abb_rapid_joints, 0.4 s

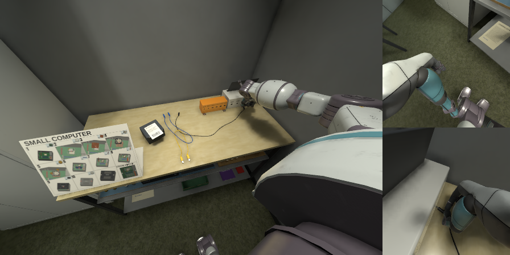R joints 50 72 -50 75 42 -73 125, 615 -813 836, 28 0 -96, -32 -94 -9, 0, tips 24 49 134, 28 66 136, 9 54 92. L joints -36 14 -1 132 -1 -75 77, 138 238 651, -18 -44 -88, -40 -79 47, 119, tips 21 14 152, 30 -130 154, 6 -130 154. Torso joints 523. Base. Head -31 49. Camera 150 -40 1495, 56 -33 -76, -51 -86 0
T_ROB_R: MoveAbsJ [49.6,71.7,-49.7,75.3,42.1,-73.1,125.1], vmax, fine, tool0;
T_ROB_R: g_MoveTo 0.0;
T_ROB_R: Set_thumb [24.0,48.5,133.8];
T_ROB_R: Set_index [27.6,65.8,135.8];
T_ROB_R: Set_middle [8.6,53.9,92.3];
T_ROB_L: MoveAbsJ [-35.9,14.1,-1.4,131.9,-0.6,-74.6,77.0], vmax, fine, tool0;
T_ROB_L: g_MoveTo 119.0;
T_ROB_L: Set_thumb [21.4,13.5,151.9];
T_ROB_L: Set_index [29.9,-129.6,153.6];
T_ROB_L: Set_middle [5.8,-130.1,154.5];
Set_torso [523.3];
Set_base [0.0,0.0,0.0];
Set_head [-30.7,49.0];

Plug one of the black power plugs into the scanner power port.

T_ROB_R: MoveAbsJ [50.0,71.3,-49.7,74.6,42.1,-73.3,124.4], vmax, fine, tool0;
T_ROB_R: g_MoveTo 0.5;
T_ROB_R: Set_thumb [24.5,50.7,132.2];
T_ROB_R: Set_index [28.6,63.0,134.0];
T_ROB_R: Set_middle [8.7,53.5,86.3];
T_ROB_L: Set_index [29.9,-129.5,153.6];
T_ROB_L: Set_middle [5.8,-130.0,154.5];
Set_base [0.1,0.0,0.0];
